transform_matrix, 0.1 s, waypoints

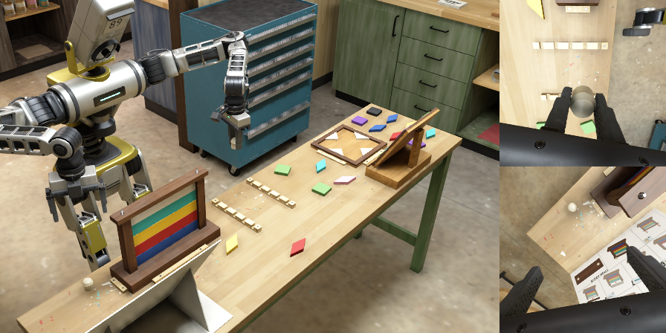R 420 -330 331, 0 0 -100, 49 87 0, 110. L 413 254 270, 0 1 -100, -97 24 0, 29. Base. Camera 1479 -854 1225, -55 61 -56, 74 67 1
right matrix: -0.873 0.488 -0.001 0.420 0.488 0.873 -0.002 -0.330 0.000 -0.003 -1.000 0.331; gripper: 0.110
left matrix: -0.239 -0.971 0.002 0.413 -0.971 0.239 0.008 0.254 -0.009 0.000 -1.000 0.270; gripper: 0.029
base: 0.000 0.000 0.000

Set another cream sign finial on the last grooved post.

right matrix: -0.873 0.488 0.000 0.421 0.488 0.873 -0.002 -0.329 0.000 -0.002 -1.000 0.331
left matrix: -0.249 -0.968 0.000 0.418 -0.968 0.249 0.001 0.196 -0.001 0.000 -1.000 0.298; gripper: 0.021
base: 0.001 0.000 0.000
